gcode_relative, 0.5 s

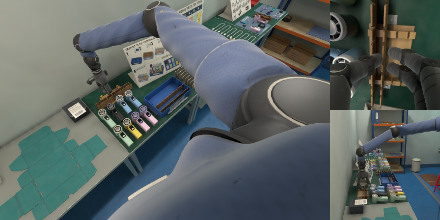R 905 -199 894, -4 -1 -100, 100 9 -4, 7, tips 0 -15 176, 15 14 178, -15 14 178. Base. Camera 115 -50 1720, 42 -36 -83, -64 -77 0

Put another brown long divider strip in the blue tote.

G91 G1 X-0.7 Y0.6 Z-8.9 A0.0 B1.5 C0.0 S7.1
